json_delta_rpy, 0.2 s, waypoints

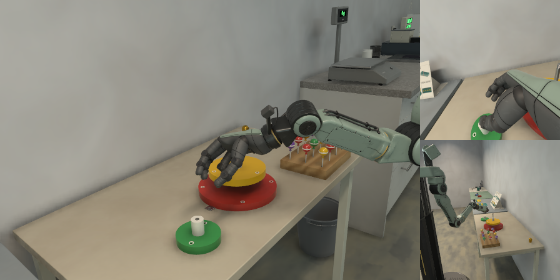R 408 615 164, 2 76 -65, 100 -2 0, 48, tips 19 23 149, 31 90 150, 8 90 150, -13 49 79. Camera -224 1068 547, 76 -55 -35, -60 -80 -6

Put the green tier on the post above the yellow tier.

{"arm": {"position": {"x": 0.1, "y": 0.0, "z": -38.9}, "thumb": {"thumb_x": 0.2, "thumb_y": 0.6, "thumb_z": -0.9}, "index": {"index_x": -0.1, "index_y": -0.5, "index_z": 0.0}, "middle": {"middle_x": 0.0, "middle_y": 0.0, "middle_z": -0.1}, "ring": {"ring_x": 0.0, "ring_y": 0.3, "ring_z": -0.2}}}
